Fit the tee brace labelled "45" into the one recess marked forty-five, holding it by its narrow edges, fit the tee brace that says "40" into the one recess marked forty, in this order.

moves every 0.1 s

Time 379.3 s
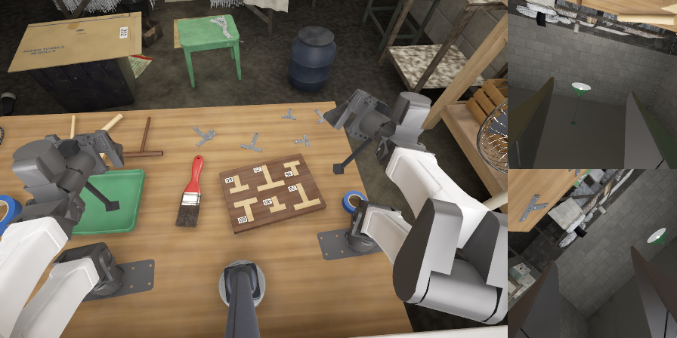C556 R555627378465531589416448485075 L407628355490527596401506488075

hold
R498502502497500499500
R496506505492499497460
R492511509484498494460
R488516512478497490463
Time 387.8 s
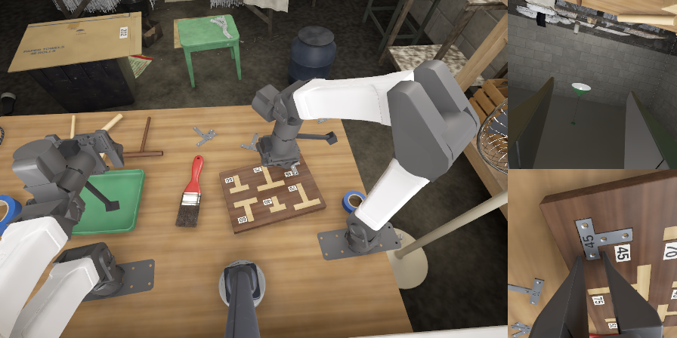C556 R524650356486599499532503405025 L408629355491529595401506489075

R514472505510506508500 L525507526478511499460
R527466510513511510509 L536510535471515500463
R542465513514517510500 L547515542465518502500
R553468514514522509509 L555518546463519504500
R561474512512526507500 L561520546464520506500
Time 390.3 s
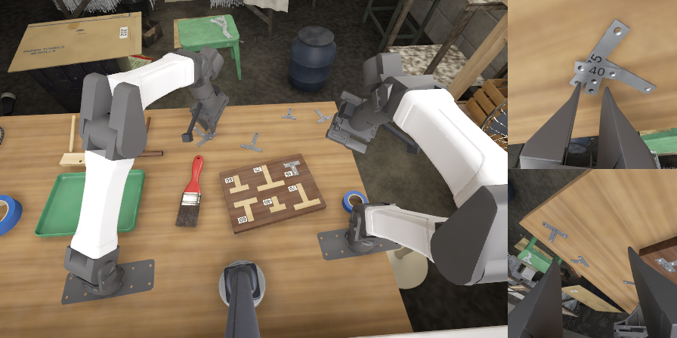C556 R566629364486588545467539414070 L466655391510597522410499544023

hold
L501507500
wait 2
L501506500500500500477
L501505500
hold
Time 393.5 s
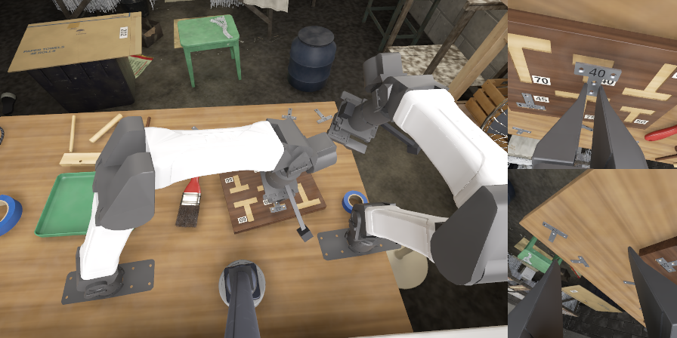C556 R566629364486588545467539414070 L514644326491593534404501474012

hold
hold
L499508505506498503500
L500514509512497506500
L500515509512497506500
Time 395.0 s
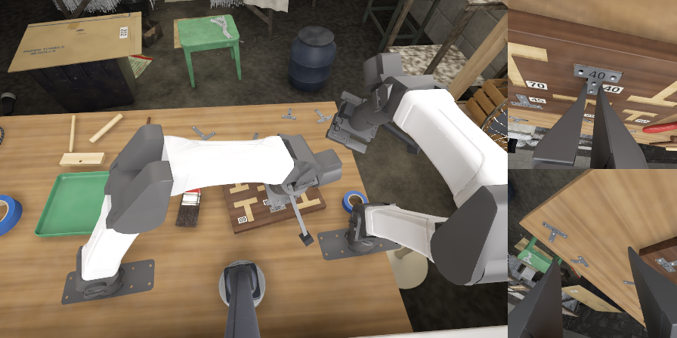C556 R566629364486588545467539414070 L515649329484587547405499470012

L501504499
hold
hold
L500503500501500501510
L500502500501500501509
hold
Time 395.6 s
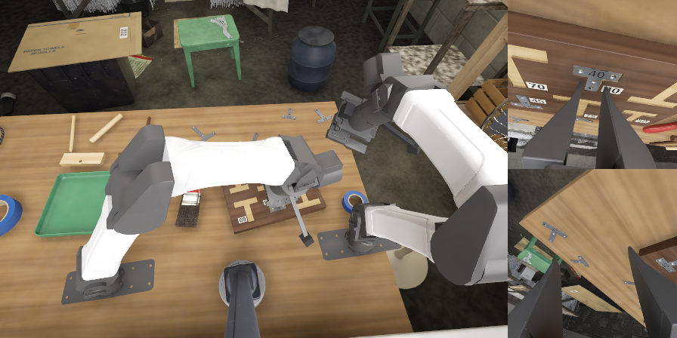C556 R566629364486588545467539414070 L515649329484587547405499470021

hold
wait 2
L497493501501499499504
L491483503501498497512
L478473504502497496500
L462467508502494496507
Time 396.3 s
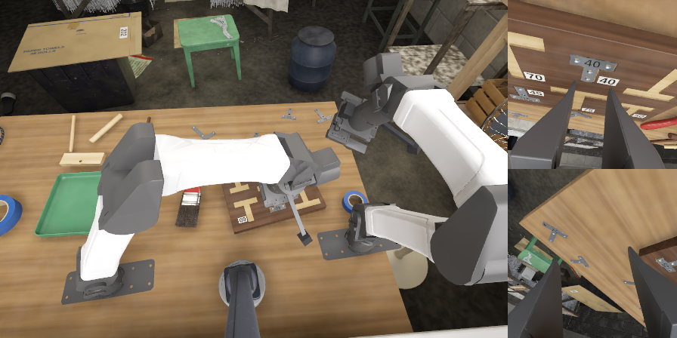C556 R566629364486588545467539414070 L512645329485587548405501469033

L446468511501491497500
L434472511501488498508
L426479508501487500500
L423484504500486500507
L422488501500485499500
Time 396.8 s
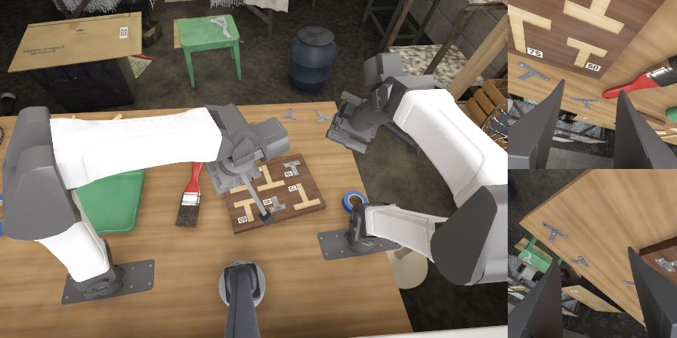C556 R566629364486588545467539414070 L485634334480586546411504454055

L422490498501484498508
L428493495502484498500
L437495493502485498507
L449498494502487498500
L459499494502489498500
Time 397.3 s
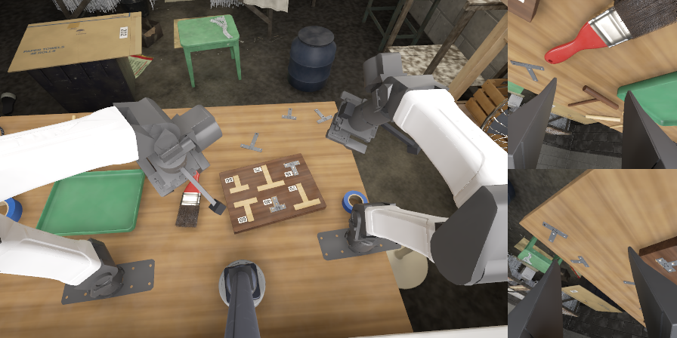C556 R566629364486588545467539414070 L457631333473586544424509436070

L472499495501492498500
L483499497
hold
L495500499500499500500
hold
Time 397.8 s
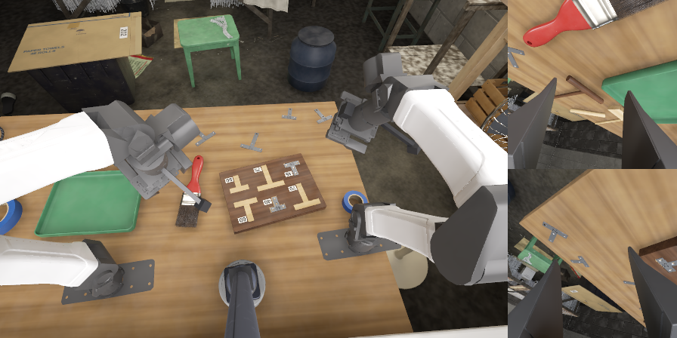C556 R566629364486588545467539414070 L449630332471586543429511431070

hold
hold
hold
hold
hold
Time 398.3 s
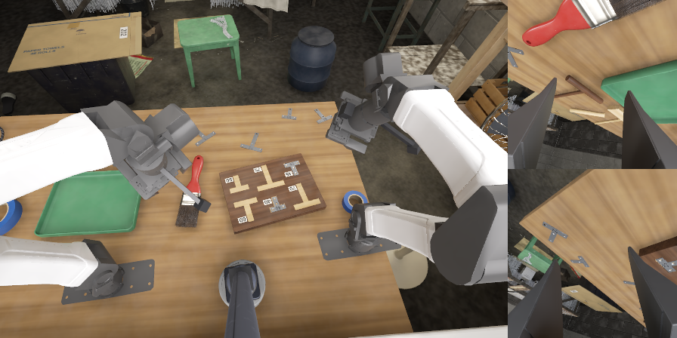C556 R566629364486588545467539414070 L449630332471586543429511431070

hold
hold
hold
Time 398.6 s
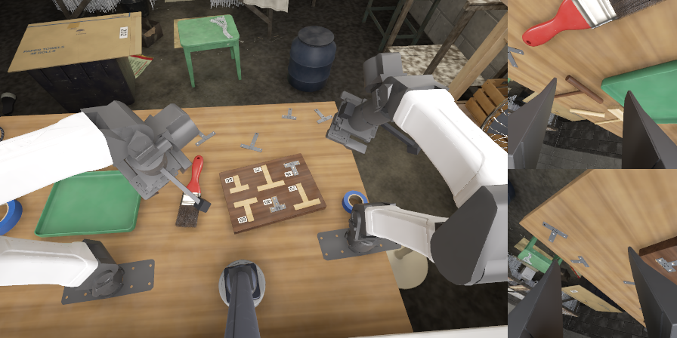C556 R566629364486588545467539414070 L449630332471586543429511431070

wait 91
L499500499
hold
hold
hold
hold
hold
hold
hold
hold
hold
hold
hold
hold
hold
hold
hold
hold
hold
hold
hold
hold
hold
hold
hold
hold
hold
hold
hold
hold
hold
hold
hold
hold
hold
hold
hold
hold
hold
hold
hold
hold
hold
hold
hold
hold
hold
hold
hold
hold
hold
hold
hold
hold
hold
hold
hold
hold
hold
hold
hold
hold
hold
done
